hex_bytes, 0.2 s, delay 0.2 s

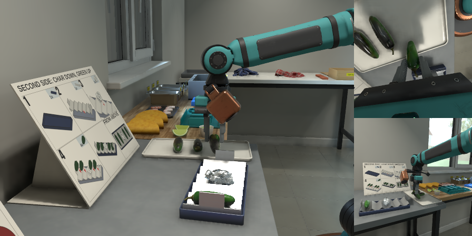R 107 291 969, -1 100 -5, 97 0 -25, 31. Camera 359, 0 23 97, 100 1 0

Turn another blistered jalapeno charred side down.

8627F58A07B48A07C1B8F
